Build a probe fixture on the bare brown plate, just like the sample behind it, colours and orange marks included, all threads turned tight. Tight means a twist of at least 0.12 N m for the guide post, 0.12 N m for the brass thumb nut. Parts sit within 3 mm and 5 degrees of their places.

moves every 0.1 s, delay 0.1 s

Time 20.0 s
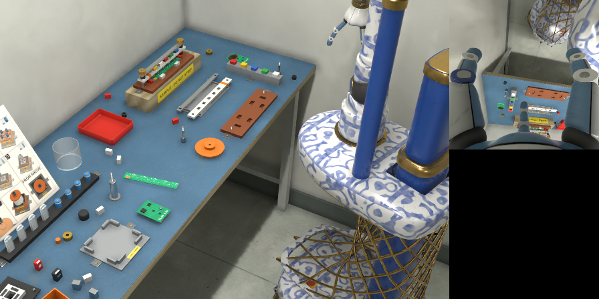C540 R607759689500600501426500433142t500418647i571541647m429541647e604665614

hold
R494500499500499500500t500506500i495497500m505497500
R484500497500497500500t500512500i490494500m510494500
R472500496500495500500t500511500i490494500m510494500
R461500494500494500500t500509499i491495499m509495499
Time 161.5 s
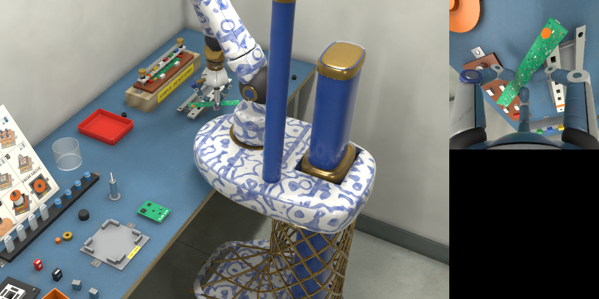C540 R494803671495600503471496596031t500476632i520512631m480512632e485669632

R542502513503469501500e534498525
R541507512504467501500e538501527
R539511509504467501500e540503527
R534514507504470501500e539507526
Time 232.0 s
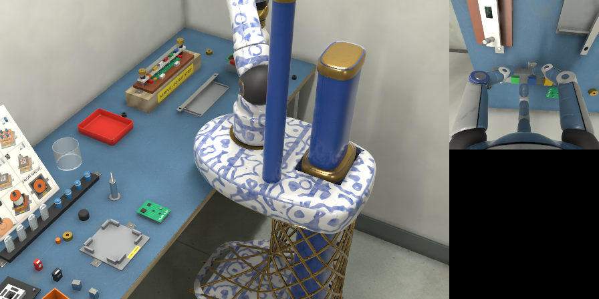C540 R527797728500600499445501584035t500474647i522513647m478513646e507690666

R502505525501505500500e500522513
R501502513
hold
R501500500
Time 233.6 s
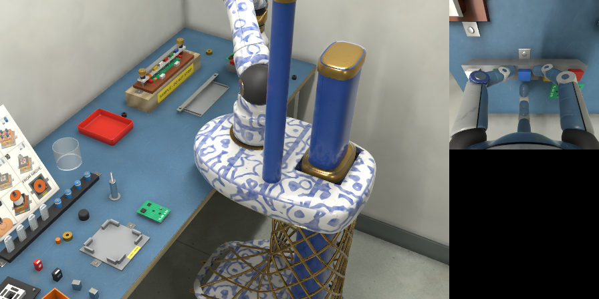C540 R528808738500600499449501586035t500474647i522513647m477513646e508702672

R500500500t500503500i498498500m502499500
Rt500505500i496497500m504498500
Rt500505500
Rt500505500i495498500m504498500
Rt500505500i495498500m504498500
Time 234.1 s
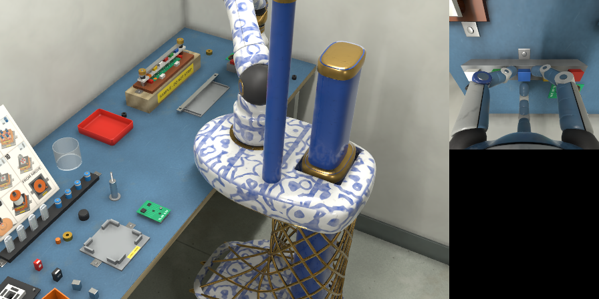C540 R528808738500600500449500586027t500479647i519510647m481511646e508702672

Rt500501500i499500500m504498500
Rt500499499m504498500
R500501500t500499499m504497500
Rm504497500
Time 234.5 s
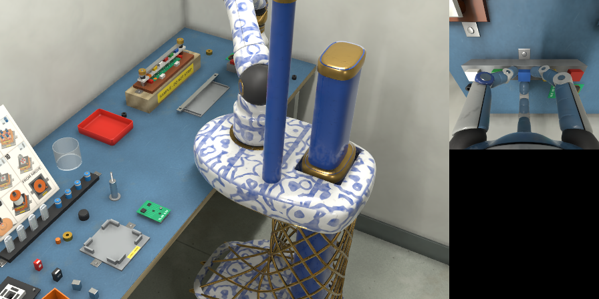C540 R528808737500600500449500586024t500479647i518511647m485509647e508702672

Rm504497500
Rt500502499i497498499m502499499
Rt500505498i493496497m506497496
Rt500508497i489493495m510494494
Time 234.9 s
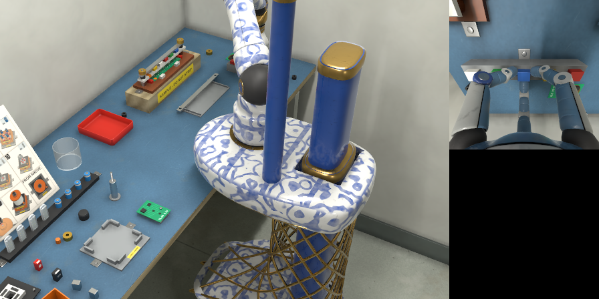C540 R528808738500600500449500586022t500479646i517510647m486508647e508702672

Rt500506498i492495496m508495495
Rm509495495
hold
Rt500506498m510495495
Rt500507497i491494496m511494494
Ri490494495m512493493
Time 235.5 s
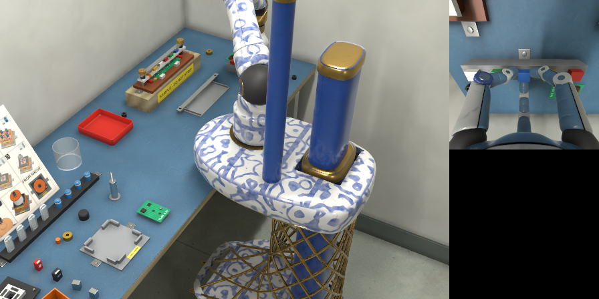C540 R528809738500600500449500586020t500481646i516510646m486508647e508702672

R500499500t500507497
R500494500i490493495
R500487499
R500480498500502500500t500504498i493495497m507497497
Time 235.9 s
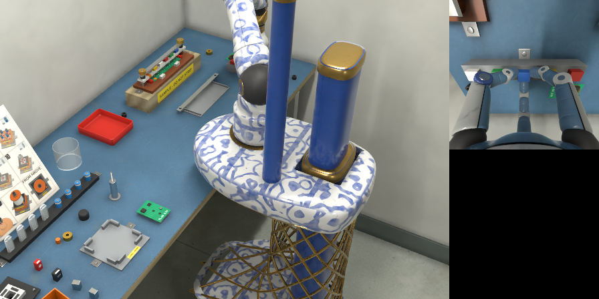C540 R528807738500600500449500586019t500481646i516510646m488507646e508700672

R500475494500506500500
R500476485500517500500t500505498i493496497
R500479476500528500500
R499485469500536499500
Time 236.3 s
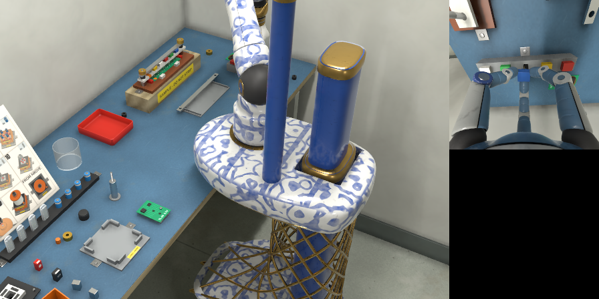C540 R528797733500600500464500593020t500480646i516510646m488507646e505691666

R499489467500539499500t500507498i491495496m508495496
R499493467500541500500t500507497i490494495m509495495e482484483
R500496468499541500500t500508497m510494495e482488485
R500498470499541500500e484491486
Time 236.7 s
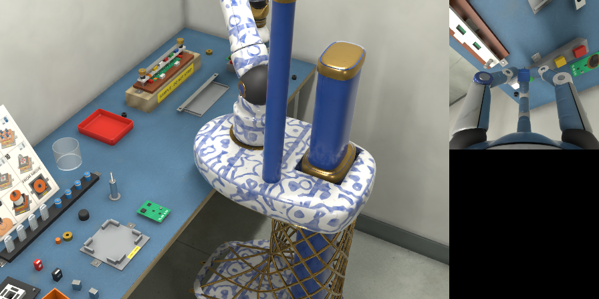C540 R528793720500600501520499598019t500480646i516510646m488507646e498683658

R500500472500540500500e485493487
R500500475500540500500
R500500477499540500500
R501500480499540500500
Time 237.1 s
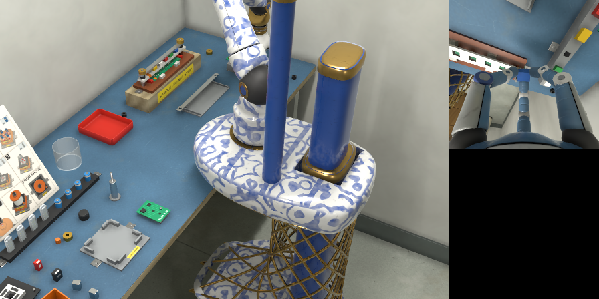C540 R528793708500600502572499569019t500481646i516510646m488507646e492680653

R501500482500540500500
R500500484500540500500
R500500487500540500500
R501500490500540500500e485507497
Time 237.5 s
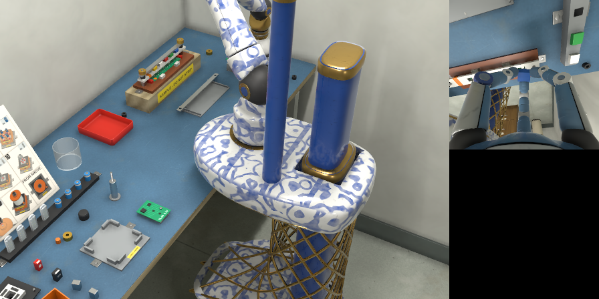C540 R529793701501600502598499517019t500481646i516510646m488507646e487680650

R502501491500540500500e485509499
R502503493500540500500e487510501
R502506495500540500500e488511502
R502508497501540500500e489513504
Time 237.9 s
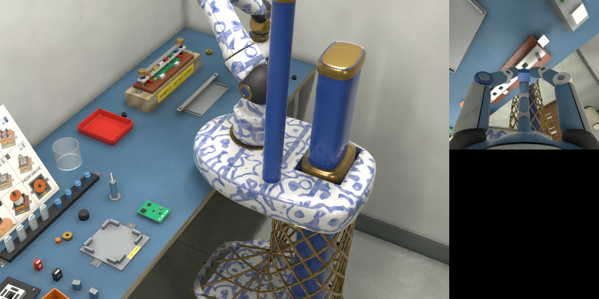C540 R530794697501600502591500459019t500481646i516510646m488507646e482684650

R502509497501539500500e489515505
R502508497501532500500
R502506498500523500500
R501503499500513500500
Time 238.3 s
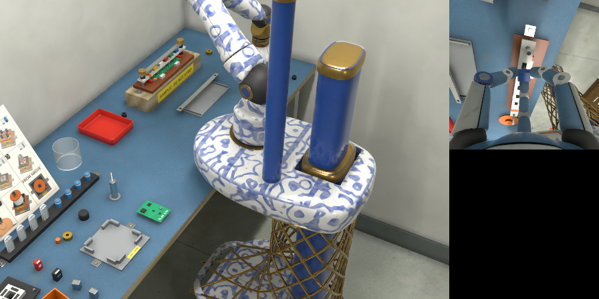C540 R530797696502600502559501419019t500481646i516510646m488507646e478689652

hold
Rt500505498i493495497m506497497
hold
hold
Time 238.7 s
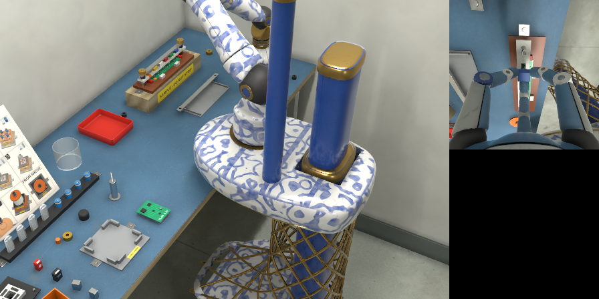C540 R530798696502600502553501415019t500480646i516510646m488507646e478690652

R499502500
R499504500
R499508500501500500500
R500511500
